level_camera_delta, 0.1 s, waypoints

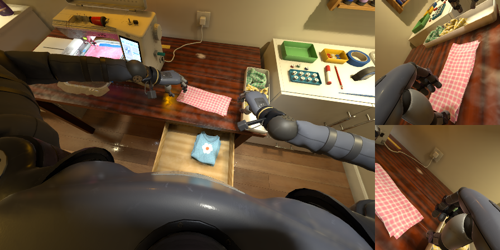R 235 475 316, -4 92 39, -11 -39 91, 24, tips 15 27 125, 21 66 125, 4 66 125, -12 67 122, -27 69 109. L -44 497 403, 19 98 10, -91 21 -36, 43, tips 15 -18 124, 21 -76 125, 4 -77 125, -12 -77 122, -28 -79 110. Base. Camera 802, 0 91 42, 100 0 0

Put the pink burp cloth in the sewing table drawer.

R500500500500500500501t500499500i500500500m500501500 L526504505498519505501t500500500i500500500m500500500r500500500l501500500 B501500500
